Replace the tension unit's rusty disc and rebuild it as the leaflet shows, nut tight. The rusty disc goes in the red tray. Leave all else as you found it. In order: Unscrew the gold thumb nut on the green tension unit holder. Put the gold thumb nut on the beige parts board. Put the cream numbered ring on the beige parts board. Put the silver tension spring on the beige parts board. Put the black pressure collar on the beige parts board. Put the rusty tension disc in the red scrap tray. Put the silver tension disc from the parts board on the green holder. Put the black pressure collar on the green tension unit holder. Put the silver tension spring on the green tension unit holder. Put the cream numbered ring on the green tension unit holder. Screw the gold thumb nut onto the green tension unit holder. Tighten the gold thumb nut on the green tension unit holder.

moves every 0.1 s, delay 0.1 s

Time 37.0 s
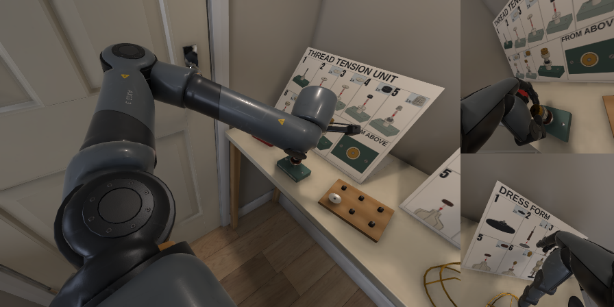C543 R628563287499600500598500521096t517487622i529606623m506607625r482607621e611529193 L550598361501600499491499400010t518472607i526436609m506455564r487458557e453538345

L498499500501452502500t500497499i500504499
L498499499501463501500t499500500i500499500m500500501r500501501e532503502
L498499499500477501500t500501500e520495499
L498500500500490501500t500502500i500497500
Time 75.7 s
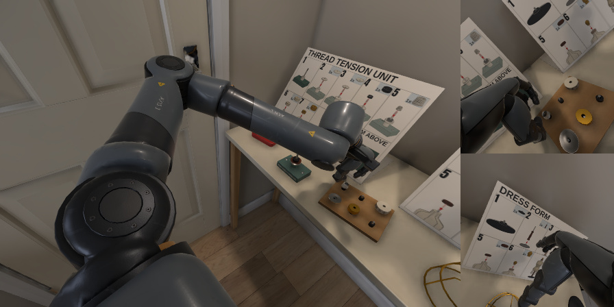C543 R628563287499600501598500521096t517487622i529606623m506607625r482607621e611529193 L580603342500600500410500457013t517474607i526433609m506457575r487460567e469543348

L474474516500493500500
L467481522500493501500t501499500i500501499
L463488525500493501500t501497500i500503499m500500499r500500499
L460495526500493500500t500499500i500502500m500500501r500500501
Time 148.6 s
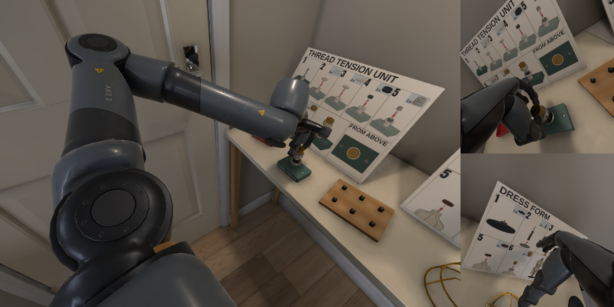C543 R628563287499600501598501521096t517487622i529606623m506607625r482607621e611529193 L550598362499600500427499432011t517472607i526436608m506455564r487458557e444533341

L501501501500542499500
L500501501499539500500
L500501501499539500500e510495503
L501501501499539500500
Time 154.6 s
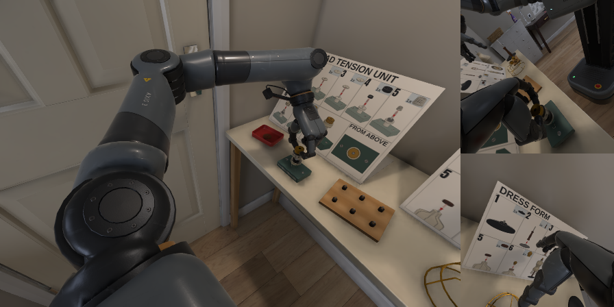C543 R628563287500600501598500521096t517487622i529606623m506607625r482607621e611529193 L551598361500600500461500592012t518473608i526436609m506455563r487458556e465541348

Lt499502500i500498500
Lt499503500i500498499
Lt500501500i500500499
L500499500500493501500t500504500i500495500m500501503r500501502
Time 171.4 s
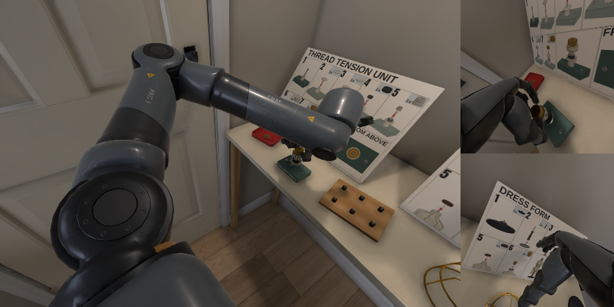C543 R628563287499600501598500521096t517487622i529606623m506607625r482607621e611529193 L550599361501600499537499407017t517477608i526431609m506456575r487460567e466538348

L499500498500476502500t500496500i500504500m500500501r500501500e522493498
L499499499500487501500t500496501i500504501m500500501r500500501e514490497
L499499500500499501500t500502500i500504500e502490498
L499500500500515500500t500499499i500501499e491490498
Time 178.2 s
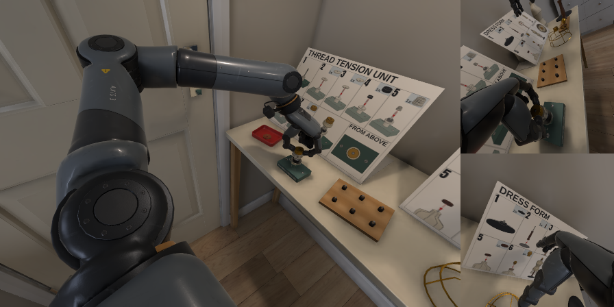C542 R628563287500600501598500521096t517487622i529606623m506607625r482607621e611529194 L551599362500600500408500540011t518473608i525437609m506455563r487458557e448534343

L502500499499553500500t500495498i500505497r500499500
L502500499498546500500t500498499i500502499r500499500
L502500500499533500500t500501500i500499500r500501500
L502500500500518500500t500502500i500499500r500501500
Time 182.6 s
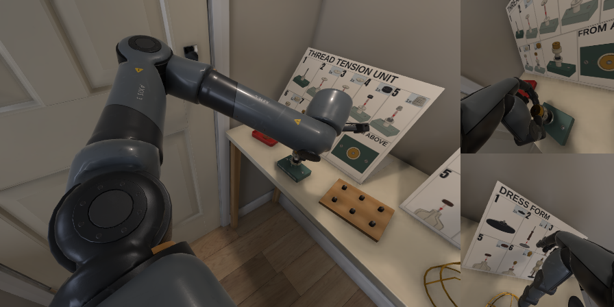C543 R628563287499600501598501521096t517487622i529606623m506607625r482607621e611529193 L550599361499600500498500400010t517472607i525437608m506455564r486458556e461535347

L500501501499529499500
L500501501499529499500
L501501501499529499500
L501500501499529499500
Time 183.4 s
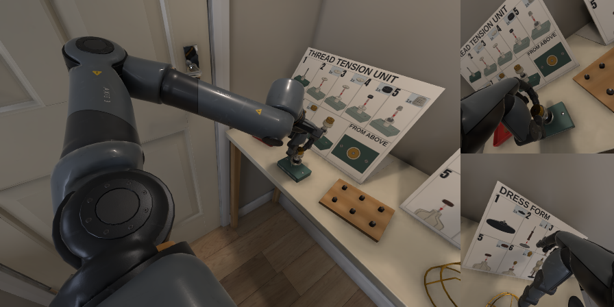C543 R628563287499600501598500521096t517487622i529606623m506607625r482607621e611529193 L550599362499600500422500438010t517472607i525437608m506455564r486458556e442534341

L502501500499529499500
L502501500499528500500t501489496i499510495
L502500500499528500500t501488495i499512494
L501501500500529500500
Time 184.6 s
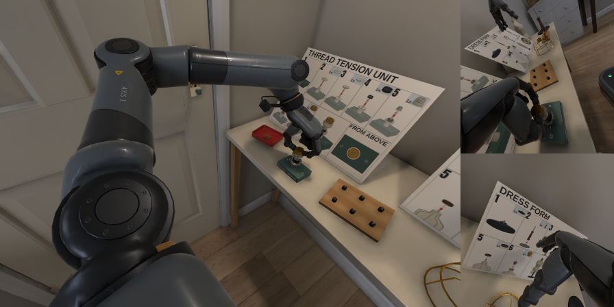C543 R628563287500600501598500521096t517487622i529606623m506607625r482607621e611529193 L551599361500600500420500559010t518472607i525437608m506455564r486458556e453536345

L502500500500529500500
L501500500500530501500
L501500500499530501500
L501500500500522501500
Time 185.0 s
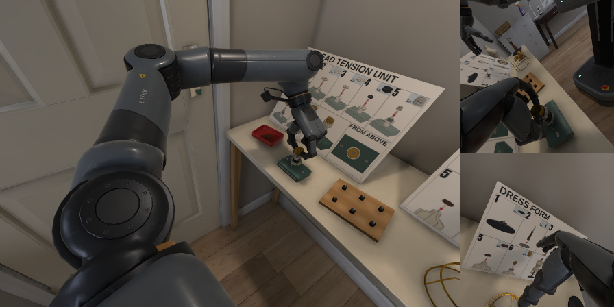C543 R628563287500600501598500521096t517487622i529606623m506607625r482607621e611529193 L551599361500600500452500588010t519472607i525437608m506455564r486458556e464538347

hold
hold
hold
hold
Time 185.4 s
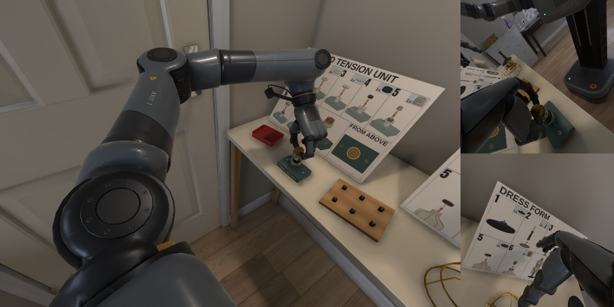C543 R628563287500600501598500521096t517487622i529606623m506607625r482607621e612529193 L552599361500600500465500594010t518472607i525437608m506455564r486458556e469540348

hold
hold
hold
L500500500500500500500
hold
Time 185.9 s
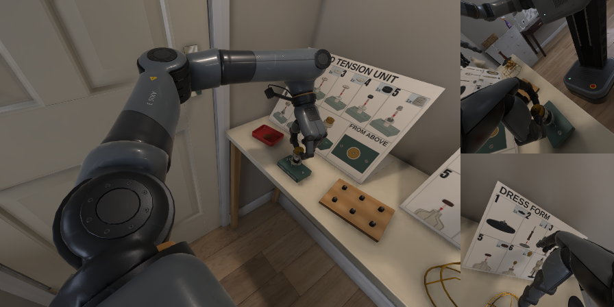C543 R628563287499600501598500521096t517487622i529606623m506607625r482607621e611529193 L551599361500600500465500594010t518472607i525437608m506455564r486458556e469540348

hold
L501500500
L500500500500500500500
hold
hold
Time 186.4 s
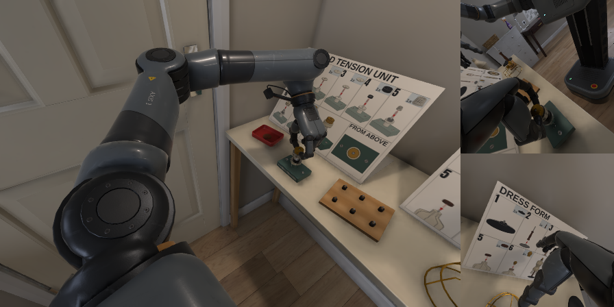C543 R628563287499600501598500521096t517487622i529606623m506607625r482607621e611529193 L551599361501600499465501594010t518472607i525437608m506455564r486458556e468540348

hold
Lt500491497i500509495
Lt500497499i500503498
Lt500501500i500499500
Lt500502500
Lt500502500i500498500
Lt499503500i500498500
Lt500503500i500497500
Li500498500
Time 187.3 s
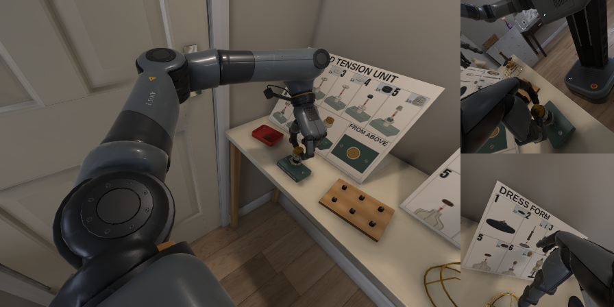C543 R628563287499600501598500521096t517487622i529606623m506607625r482607621e611529193 L551599361501600499465501594015t518475607i526434608m506455564r486458556e468540348

Lt500501500m500501502r500501502
Lt500499500i500499500m500500506r500501505
Lm500500506r500502506
Lm500500506r500502506
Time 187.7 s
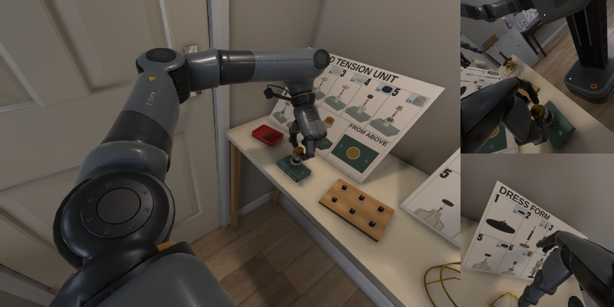C543 R628563287499600501598500521096t517487622i529606623m506607625r482607621e611529193 L551599361501600499465501594016t518476607i526432608m506456567r487459560e468540348

Lm500500505r500501505
Lm500501505r500500504
Lm500500503
hold
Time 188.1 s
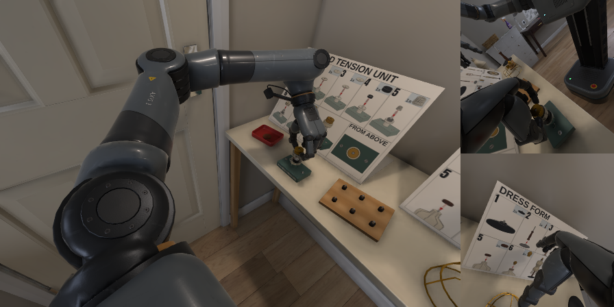C543 R628563287499600501598500521096t517487622i529606623m506607625r482607621e611529193 L551599361501600499465501594016t518476607i526432608m506456574r487460566e468540348

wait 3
L501500500500490501500t499504500i500496500
L501500501501477502500
L500500502501465501500t500503500
L499499501501455500500e462486491
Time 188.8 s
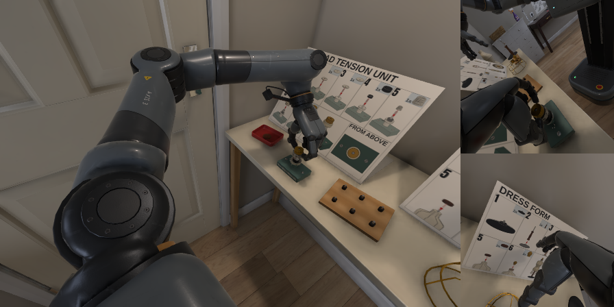C543 R628563287499600501598501521096t517487622i529606623m506607625r482607621e611529193 L551599361499600500450500586020t517479607i526429608m506456575r487460566e464539348

L498500501501451500500
L499500500501452500500t500498500i500502500
L499500500500455500500t500497500
L499499500501460499500t500499500i500501500
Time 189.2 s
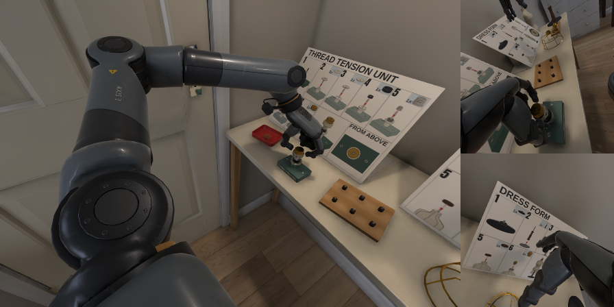C543 R628563287499600501598501521096t517487622i529606623m506607625r482607621e611529193 L551599362498600500406498533021t517479607i526428608m506456575r487460566e449534343

L499499499501463499500t500498500i500502500
L499500498501463500500t500501500i500500501
L499500499501463500500t500499500i500502500
L499500499501460500500t500493499i499507498m500500498r500500498
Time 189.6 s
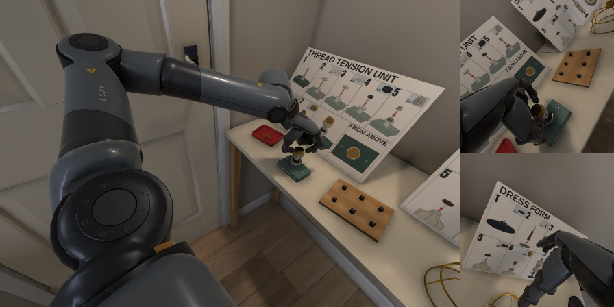C543 R628563287499600501598501521096t517487622i529606623m506607625r482607621e611529193 L550599362499600499403498475018t517477607i526430609m506456575r487460566e441533340

L499500500501456500500t500499500i500502500m500500501r500500501e510502505
L499500500501457500500t500496499i499504499m500500499r500500499
L500499500501465500500t501492498i500507498m500500497r500500497
L500500499501477500500t502487496i499512495r500500497
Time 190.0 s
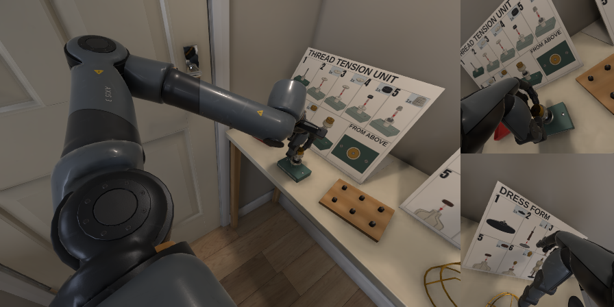C543 R628563287499600501598500521096t517487622i529606623m506607625r482607621e611529193 L550599362500600499436499423013t517475607i526434608m506456574r487460566e444534341

L500500500501489500500m500500497r500500497
L500500501500497501500t503486495i499512494m500500497r500500497
Li499513494m500500497
Lm500500497r500500497
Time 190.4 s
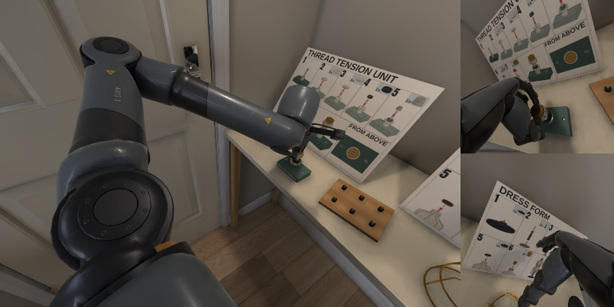C543 R628563287499600501598500521096t517487622i529606623m506607625r482607621e611529193 L550599362500600500453500412010t516472607i526436608m506456570r487460562e448535343

Lm500500497r500500497
hold
L500501501500505500500t504486494m500500497r500499498
L501501501499516500500
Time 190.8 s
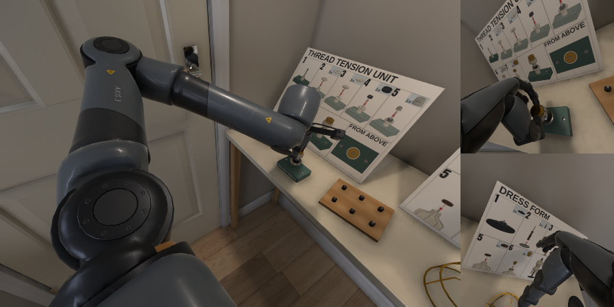C543 R628563287499600501598500521096t517487622i529606623m506607625r482607621e611529193 L550599362500600500453500412010t516472607i525436609m506456566r487460558e448535343

L501501501499525500500
L502501500499528500500m500499499r500499499
L502501500499528500500
L502500500500528500500
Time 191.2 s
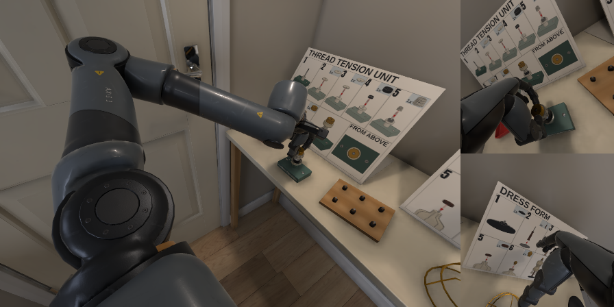C543 R628563287499600501598500521096t517487622i529606623m506607625r482607621e612529193 L550599362500600500428500430010t519472607i525437609m506456564r487459557e443534341

L502500500500528500500
L502501501499528500500e501495499
L501501502499524500500
L501501502499517500500
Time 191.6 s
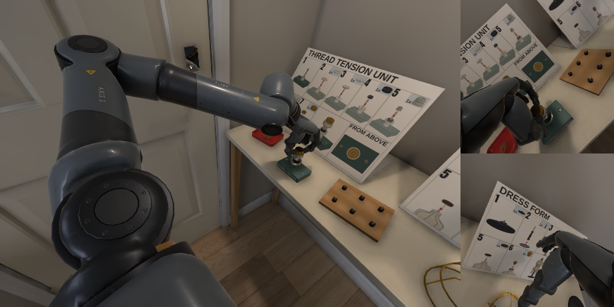C542 R628563287499600501598500521096t517487622i529606623m506607625r482607621e612529194 L551599362499600500406499466011t521473608i525436609m506455564r487458557e441533340

L501501503500511500500t497485494r500499500
L501501503500510500500
L502501503500510500500
L501501501500500500500
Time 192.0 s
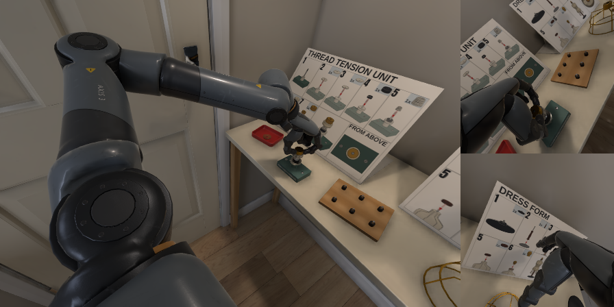C542 R628563287499600501598500521096t517487622i529606623m506607625r482607621e612529194 L551599361499600500401499485011t521473608i525437609m506455564r486457556e442532340

hold
hold
hold
hold
L500501501
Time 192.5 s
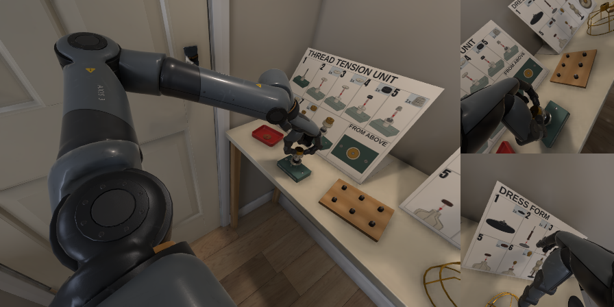C542 R628563287499600501598500521096t517487622i529606623m506607625r482607621e611529194 L551599361500600500401500485010t519473608i525438609m506455564r486457557e441532340

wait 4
L500500500
hold
hold
hold
L500500500
Lt498486494i499511494
hold
hold
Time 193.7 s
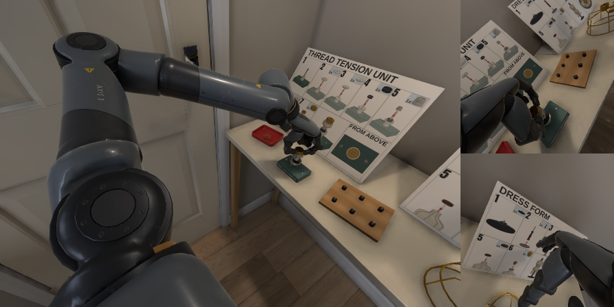C543 R628563287499600501598500521096t517487622i529606623m506607625r482607621e611529193 L550599360499600500401499485009t517472608i525439608m506455564r486457557e441532340

Lt500484493i499511494
hold
Lt501486494i499510495
Lt501494498i500505498
Lt500501500i500499500
Lt500502500
Lt500503500i500497500
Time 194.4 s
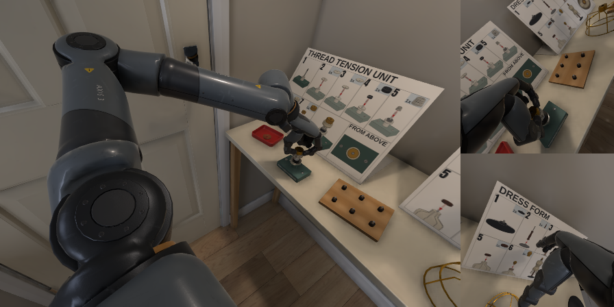C542 R628563287499600501598500521096t517487622i529606623m506607625r482607621e611529194 L550599360499600500401499485008t516472608i525440608m506455564r486457557e441532340

Lt499503501i500497500
Lt499504501i500496500
Lt501507500i501491500m500501505r500502504
Lt502504499i501493500m500500506r500501505
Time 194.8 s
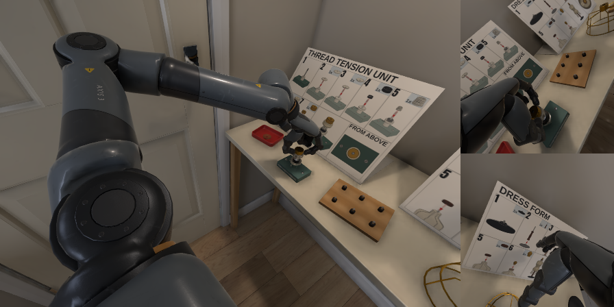C543 R628563287499600501598500521096t517487622i529606623m506607625r482607621e611529193 L550599360499600500401499485015t515476609i526435608m506455564r486457557e441532340

Lt501501499i500495501m500500506r500501505
Lm500500506r500501506
L500495501t500499500
L500489503t500501500i500499500m500501504r500501504
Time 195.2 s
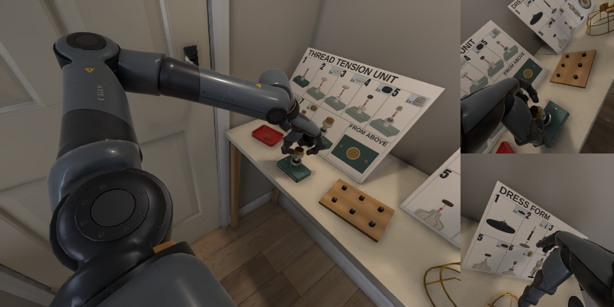C543 R628563287499600501598500521096t517487622i529606623m506607625r482607621e611529193 L550599360499600500401499485020t517479608i526429609m506456572r487459564e441532340

L500480502500495499500t501507500i501493500
L498472497500489500500t500512507i501488507
L495467488500486500500
L491466479500485500500t500506505i500494506
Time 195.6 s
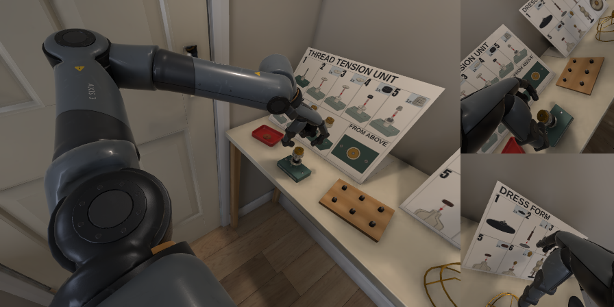C543 R628563287499600500598501521096t517487622i529606623m506607625r482607621e611529193 L550589360500600500403500475033t517487612i527419613m506456575r487460567e439531338

L488471473500485501500t500503502
L487477470501486501500
L489484474501486500500
L492491482500485500500
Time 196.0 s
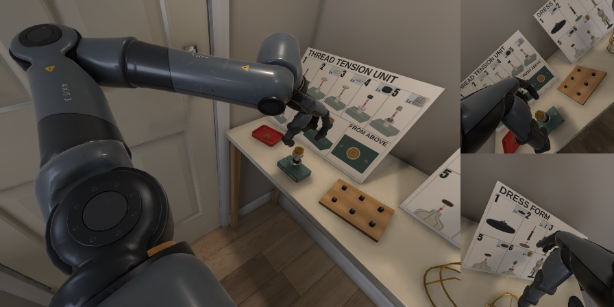C543 R628563287499600501598501521096t517487622i529606623m506607625r482607621e611529193 L545577348500600500411501454039t517491615i527416617m506456575r487460567e433529334

L496496490499490501500
hold
L500500499500500500500
hold
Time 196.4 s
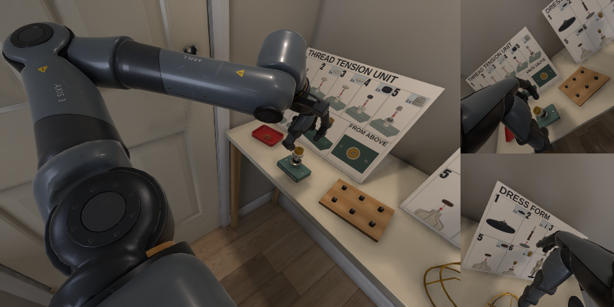C543 R628563287499600501598501521096t517487622i529606623m506607625r482607621e611529193 L543575344500600500418500443039t517492615i527416617m506456575r487460567e431528333

hold
hold
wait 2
L500501500
hold
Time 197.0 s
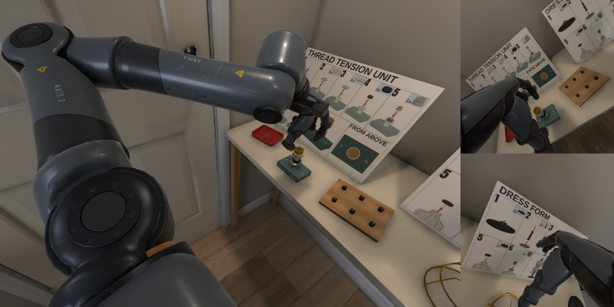C543 R628563287499600501598500521096t517487622i529606623m506607625r482607621e611529193 L543575344500600500417500444039t517492615i527416617m506456575r487460567e431528332

hold
hold
hold
hold
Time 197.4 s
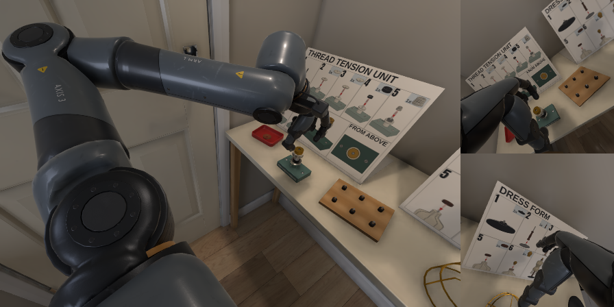C543 R628563287499600501598500521096t517487622i529606623m506607625r482607621e611529193 L543576344500600500417500444039t517492615i527416617m506456575r487460567e431528333

hold
hold
hold
hold
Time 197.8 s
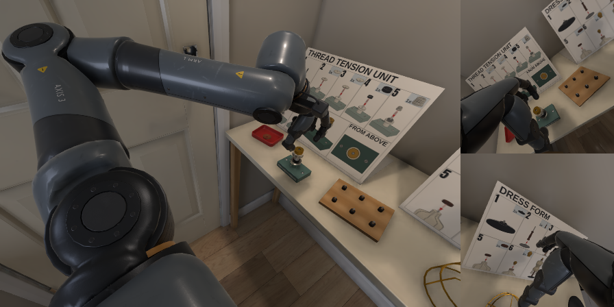C543 R628563287499600501598500521096t517487622i529606623m506607625r482607621e611529193 L543576344500600500417500444039t517492615i527416617m506456575r487460567e431528333

done
